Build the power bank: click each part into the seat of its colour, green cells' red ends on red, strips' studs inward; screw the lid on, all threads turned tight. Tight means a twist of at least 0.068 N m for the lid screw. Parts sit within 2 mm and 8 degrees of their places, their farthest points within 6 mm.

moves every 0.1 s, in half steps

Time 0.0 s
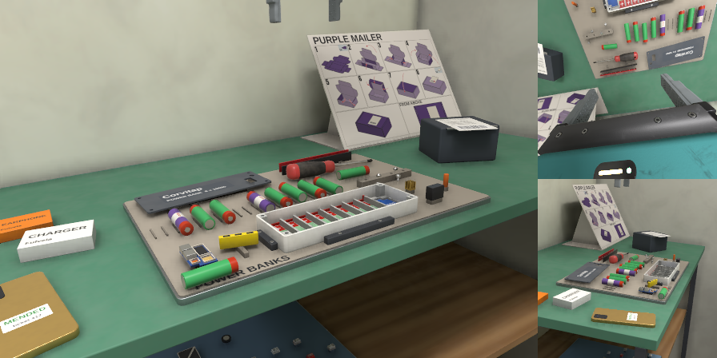C519 R517494435500600500414500448110

R502498498500500500460
R502506502500490500460
R504518509500474500460
R507538523500446500460
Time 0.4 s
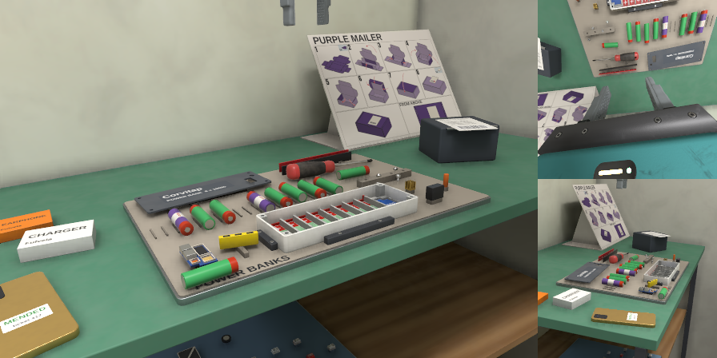C519 R517496436500600500420500441051

R510558537500418500460
R514576546500398500469
R514584550500388502500
R515586552500382502500
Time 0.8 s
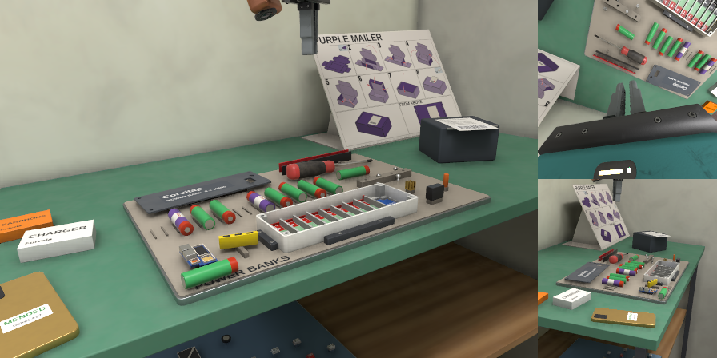C519 R519510444500600500468500405010

R515584552500380500500
R514586548500388500500
R511586545500398500500
R509586533500422500500
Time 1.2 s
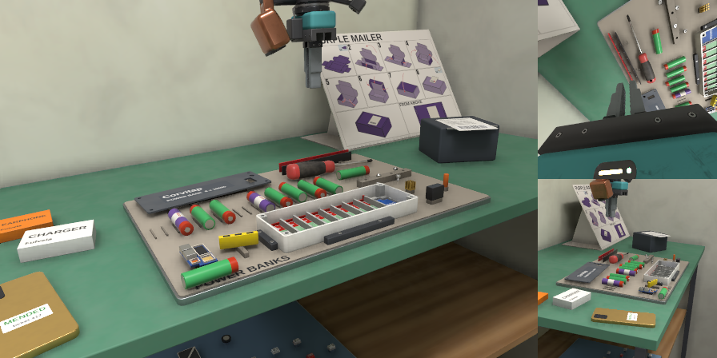C519 R521525453500600499534499406010

R506586519500450500500
R504586507
R502586502500492500500
R502584500
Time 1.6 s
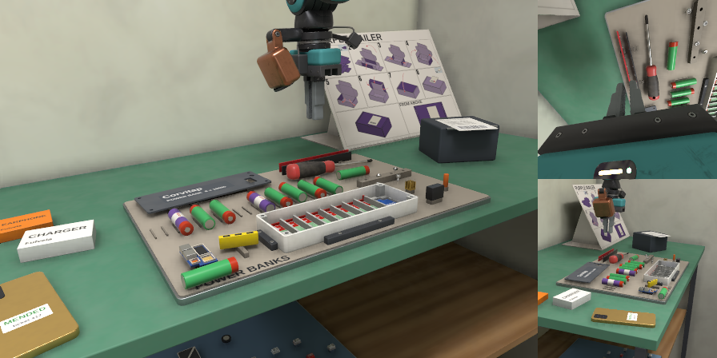C519 R522541455500600499548499412010

R500582498
R500570498
R500554498
R502534498
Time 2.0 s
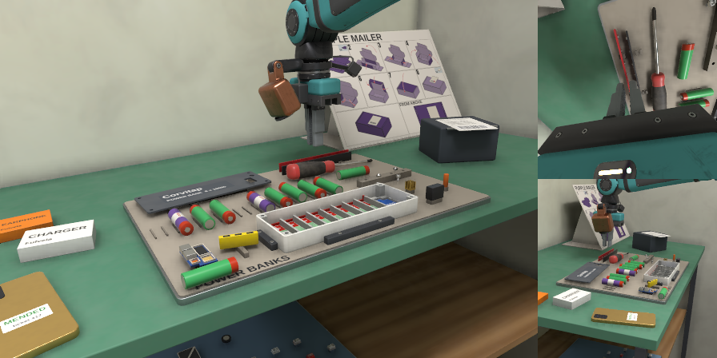C519 R522553455500600499548499412010

R502518498502500502500
hold
hold
R500498498
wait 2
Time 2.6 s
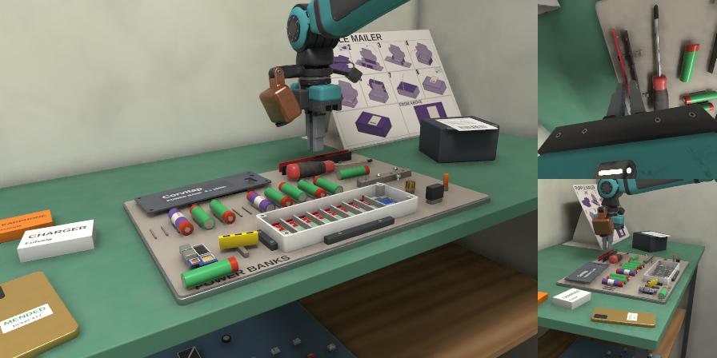C519 R522555455500600500548500412010

hold
hold
hold
R502494498
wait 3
R500500498
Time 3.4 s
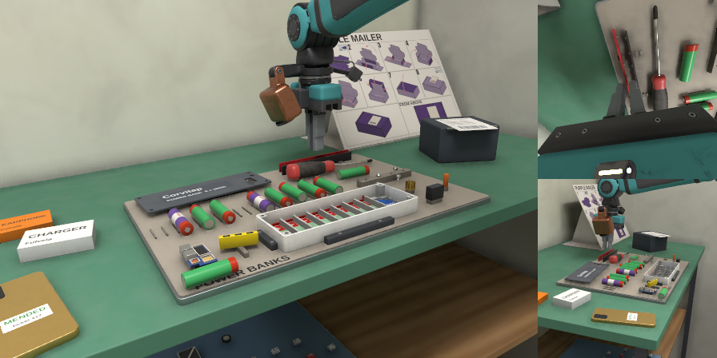C519 R522555455500600500548500412010

R500506498
R500514498
R500518498
R500518498
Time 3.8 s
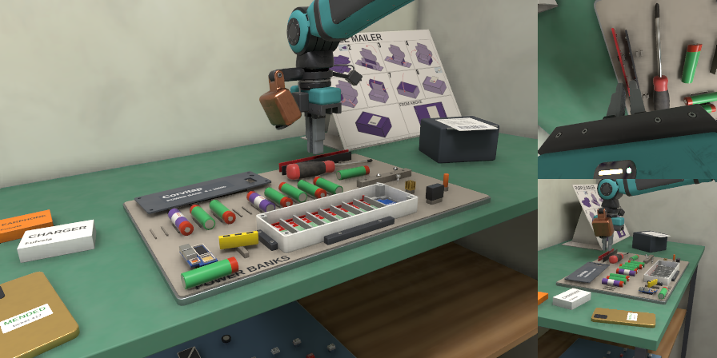C519 R522557455500600500548500412010

R500512498
R502508498
hold
hold
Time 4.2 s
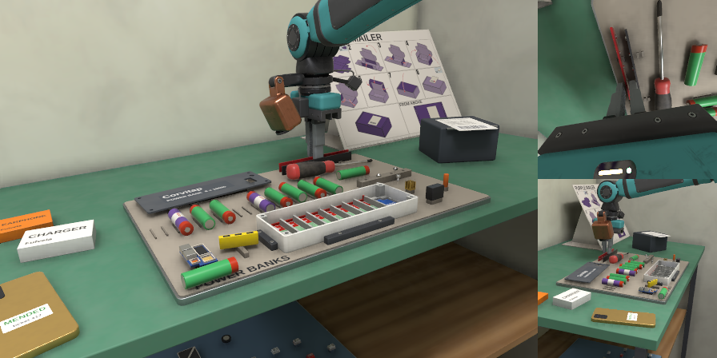C519 R522559455500600500548500412010

hold
R500496498500500500491
hold
hold
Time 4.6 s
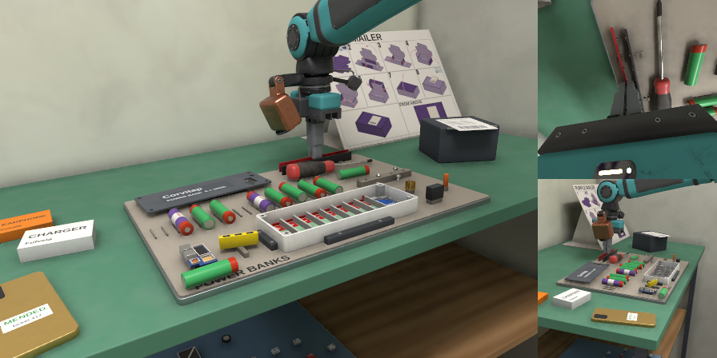C519 R521559455500600500548500412002

hold
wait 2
R500484500
R500470500
R502448498
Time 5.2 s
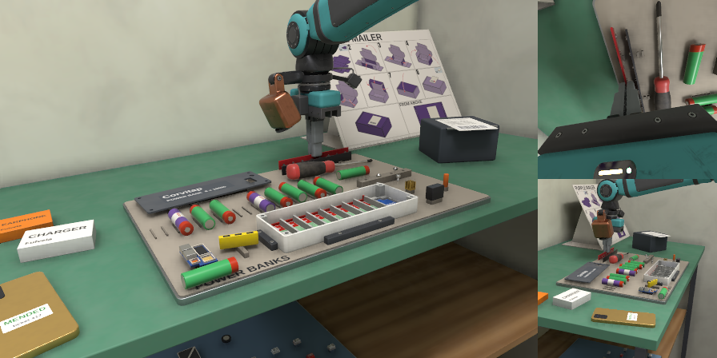C519 R521557455500600500548500412002

R500438492
R498440470
R496456442
R493476406
